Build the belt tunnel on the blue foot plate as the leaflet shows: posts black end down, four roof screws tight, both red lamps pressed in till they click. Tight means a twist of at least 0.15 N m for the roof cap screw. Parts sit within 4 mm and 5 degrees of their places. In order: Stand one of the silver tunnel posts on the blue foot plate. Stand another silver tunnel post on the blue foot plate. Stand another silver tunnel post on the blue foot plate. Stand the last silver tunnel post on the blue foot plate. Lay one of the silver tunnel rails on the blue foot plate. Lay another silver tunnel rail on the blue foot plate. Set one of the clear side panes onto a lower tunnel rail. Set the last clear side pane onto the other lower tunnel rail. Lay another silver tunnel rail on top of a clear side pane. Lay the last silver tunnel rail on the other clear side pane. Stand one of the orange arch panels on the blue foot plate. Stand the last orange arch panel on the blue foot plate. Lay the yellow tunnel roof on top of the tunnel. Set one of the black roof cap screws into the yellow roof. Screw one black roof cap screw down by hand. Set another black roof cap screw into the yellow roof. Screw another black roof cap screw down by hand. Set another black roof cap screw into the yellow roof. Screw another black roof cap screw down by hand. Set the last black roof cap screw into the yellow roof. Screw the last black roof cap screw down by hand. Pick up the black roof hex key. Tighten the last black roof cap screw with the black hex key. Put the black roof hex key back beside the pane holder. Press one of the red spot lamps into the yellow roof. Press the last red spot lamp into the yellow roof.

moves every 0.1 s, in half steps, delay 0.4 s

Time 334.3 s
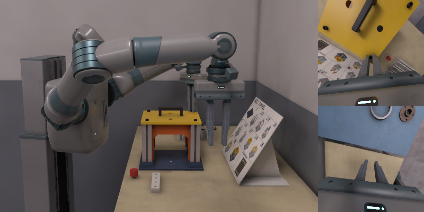C511 R541581502500600500400500493026e456524501 L539596681500600501441499581012e519540762

L496500500498656501500e514530493
L496500500500646500500
L496500500500606500500
hold
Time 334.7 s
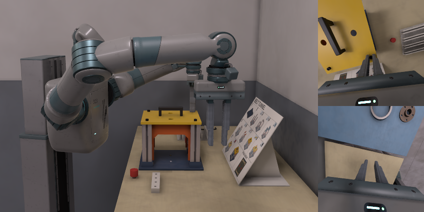C511 R541581502500600500400500493026e456523501 L539596681500600500536500593012e521546762

hold
hold
L496500502501502502500
hold
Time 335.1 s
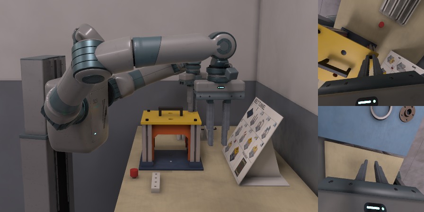C511 R541581502500600500400500493026e456523501 L538596681500600500586500552012e523549762

hold
hold
L496500502500500500514
hold
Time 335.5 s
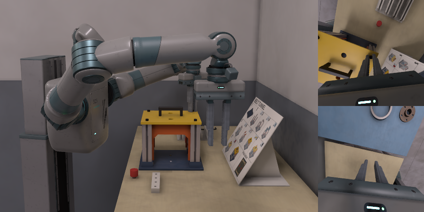C511 R541581502500600500400500493026e456523501 L538596681500600500587500549012e523550761

hold
hold
L498494501
L498482501
L500466504500494500500
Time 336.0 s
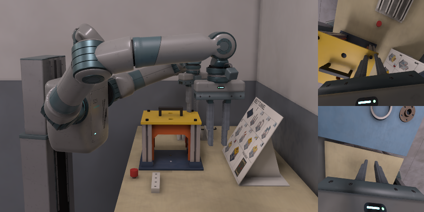C511 R541581502500600500400500493026e456523501 L538596681500600500587500549026e523550761

L501454511500488500497
L505458529500468500500e481478516
L511476555500442500500
L519498580500414500500
L524516600500396500500
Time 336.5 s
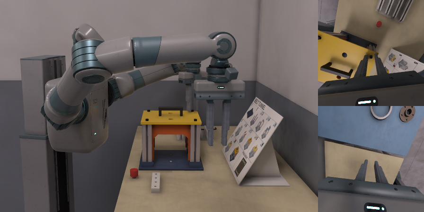C511 R541581502500600500400500493026e456523501 L538593681500600500587500550024e523548761

L528526609500384500500e444526572
L528532613502380499500e441528571
L528536613502378499500e439528567
L527540611502378499500
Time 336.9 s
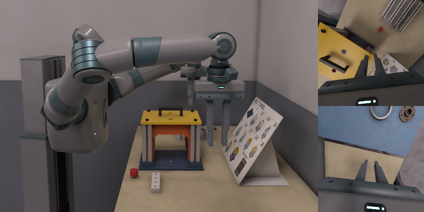C511 R541581502500600500400500493026e456524501 L541590690500600500565500576023e516548769

L528542613502376499500
L528542613502376499500
L528542613502376499500
L528544613502378499500
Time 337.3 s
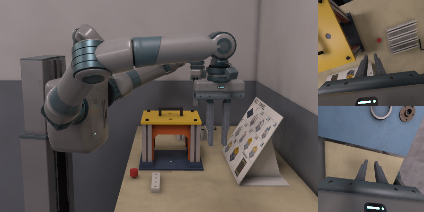C511 R541581502500600500400500493026e456524501 L546595708499600500502500600023e506553781

L527544611502378499500e451530537
L527544611502378499500e450528535
L527542611502376499500e457526530
L528542613502376499500e459526526
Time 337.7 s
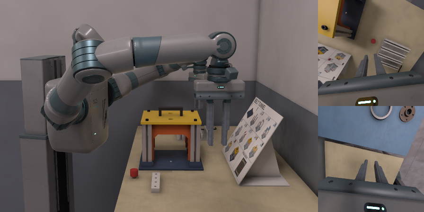C511 R541581502500600500400500493026e456524501 L551602727499600500436500577023e497559790

L528542613502376499500e468524520
L526544614502378499500e470518517
L527544611502378499500
L527546611502378499500
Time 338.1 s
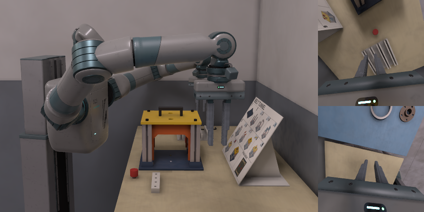C511 R541581502500600500400500493026e456523501 L556610745499600499401500517023e489564795

L527548611502378499500
L528552613502376499500
L528554609502380499500
L525558603502386499500
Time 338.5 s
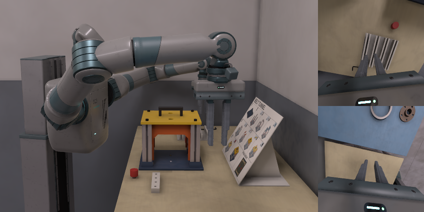C511 R541581502500600500400500493026e456524501 L561618764499600499414499449023e484567798

L520562588502404499500
L514564562502432499500
L508560534502460499500
L502552514
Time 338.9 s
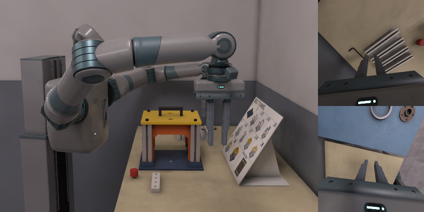C511 R541581502500600500400500493026e456524501 L565627782499600499467499405023e483570799

L500536504
L498520501
hold
hold
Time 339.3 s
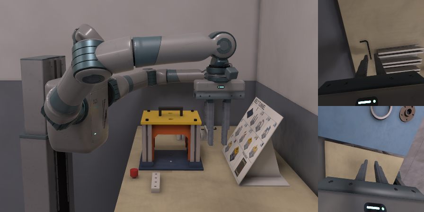C511 R541581503500600500400500493026e456524501 L568637792499600499505499400023e483572798

hold
L499496498
hold
hold
